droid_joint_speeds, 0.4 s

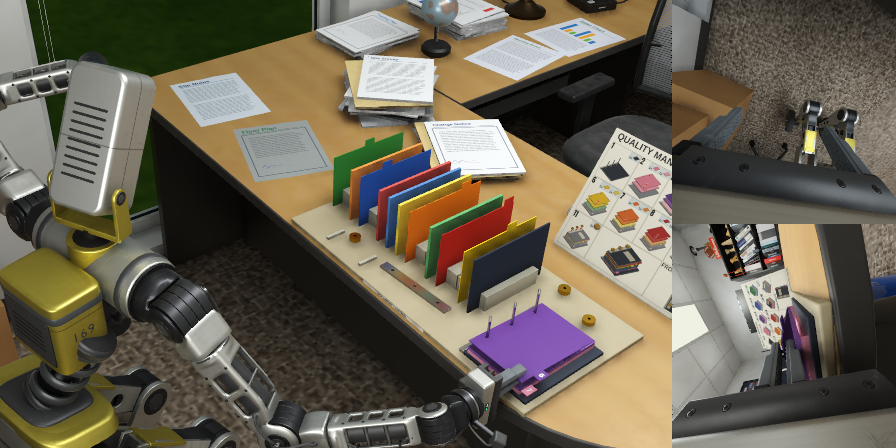R joints 13 34 56 75 79 -50 27, 453 -691 787, 98 -22 -1, 0 1 -100, 8. L joints -3 115 29 117 -56 99 -143, 309 331 919, 0 0 -100, 0 -100 0, 110. Torso joints 183. Base. Camera -665 -1153 1972, 62 51 -59, 65 -76 2

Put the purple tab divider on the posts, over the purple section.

[-0.05, 0.12, 0.16, -0.17, 0.14, -0.14, -0.14, 0.92, 0.00, 0.00, 0.00, 0.00, 0.00, 0.00, 0.00, 0.00, 0.000, 0.000, 0.000, 0.000]
